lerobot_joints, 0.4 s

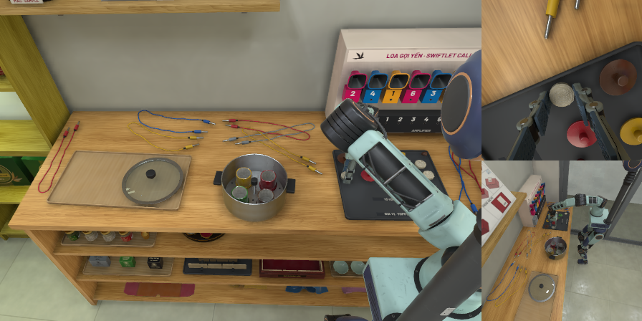R joints -51 64 -56 100 65 55 -114, 528 107 28, 1 -1 -100, 99 -15 1, 39. Torso joints 402. Base. Camera -319 443 1006, 68 4 -73, 3 -100 -3
{"j1.pos": -51.2, "j2.pos": 64.4, "j3.pos": -55.9, "j4.pos": 99.6, "j5.pos": 65.2, "j6.pos": 54.7, "j7.pos": -113.8, "grip.pos": 28, "t1.pos": 402.3, "forward.pos": 0.0, "left.pos": 0.0, "turn_left.pos": 0.0}

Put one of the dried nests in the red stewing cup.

{"j1.pos": -54.6, "j2.pos": 62.3, "j3.pos": -58.6, "j4.pos": 99.8, "j5.pos": 63.2, "j6.pos": 57.0, "j7.pos": -110.6, "grip.pos": 28, "t1.pos": 402.9, "forward.pos": 0.0, "left.pos": 0.0, "turn_left.pos": 0.0}
